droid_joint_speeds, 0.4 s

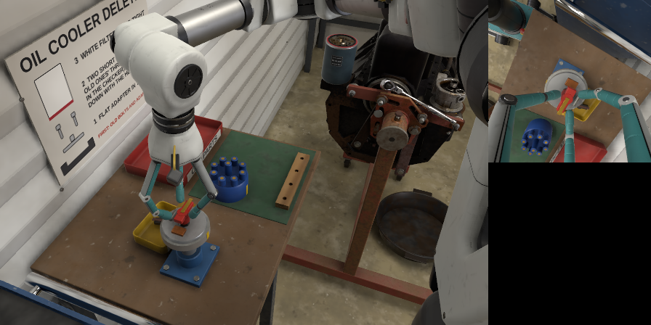R joints 68 53 -77 115 -108 90 -109, 433 -175 1008, 8 -2 -100, 98 -19 8, 34, tips 0 -24 199, 20 12 199, -20 12 199. Torso joints 504. Camera 211 274 1572, 16 -72 -68, -98 -22 0

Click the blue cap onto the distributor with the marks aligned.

[0.00, 0.38, 0.08, 0.05, 0.16, -0.06, -0.31, 0.54, 0.000, -0.057, 0.000, 0.050, 0.029, 0.000, -0.049, 0.028, -0.001, 0.000]
